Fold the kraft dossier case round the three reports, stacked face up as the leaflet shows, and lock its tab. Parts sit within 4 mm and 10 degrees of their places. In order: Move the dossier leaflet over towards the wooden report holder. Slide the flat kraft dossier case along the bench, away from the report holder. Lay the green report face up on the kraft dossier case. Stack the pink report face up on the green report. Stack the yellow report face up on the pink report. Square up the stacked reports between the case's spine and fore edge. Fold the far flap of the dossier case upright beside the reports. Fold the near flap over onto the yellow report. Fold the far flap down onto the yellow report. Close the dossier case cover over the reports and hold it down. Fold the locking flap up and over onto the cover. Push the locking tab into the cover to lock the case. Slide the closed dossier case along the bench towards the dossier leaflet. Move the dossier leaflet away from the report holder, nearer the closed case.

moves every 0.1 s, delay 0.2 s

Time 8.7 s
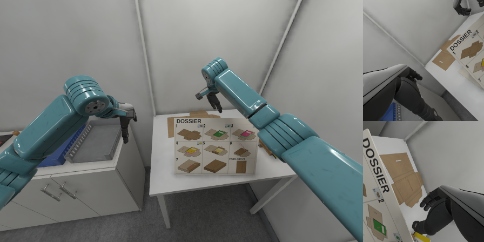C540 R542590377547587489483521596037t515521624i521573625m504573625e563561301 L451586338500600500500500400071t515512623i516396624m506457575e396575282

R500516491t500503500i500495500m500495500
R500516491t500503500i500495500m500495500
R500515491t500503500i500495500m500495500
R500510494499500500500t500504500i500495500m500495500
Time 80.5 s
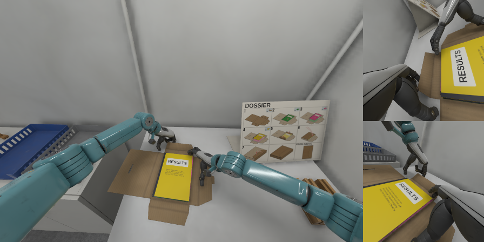C540 R514643330459591493476496597096t514465607i521630607m501627609e600594267 L478640362491599494415489448046t516495623i516413627m506457574e425578294

R506513487501508500500t501499500e502510482 L495501500500504500500i500499499
R502512495 L498501498500503500500i499498499
R500508500 L498501494500503500500i499498498
L498501490500504500500
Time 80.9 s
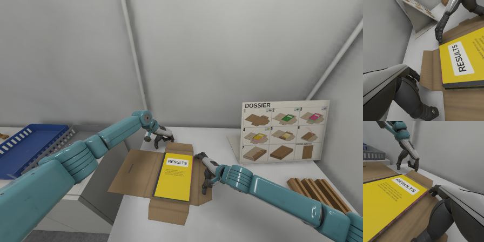C540 R519645323458591501491495599096t515464606i521630607m504630608e603598258 L476640363490599494411488455046t516496623i516413626m506457574e428577295

R499506499500500500500 L498501488500505500500
Rt498501501 L498500489500505500500
L498497492
Rt497501501 L498495493
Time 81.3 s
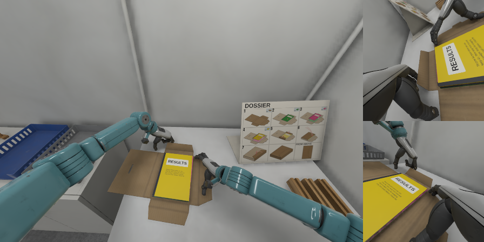C540 R519646324458591501491495599096t517463606i521630607m505631608e603598258 L475640360489599495409488460048t516496623i515410624m506457574e424578293

L499494494i501501500
Rt497501501m499499501 L499492494
L499491494i501502500
Rm498499501 L500491492500499500500
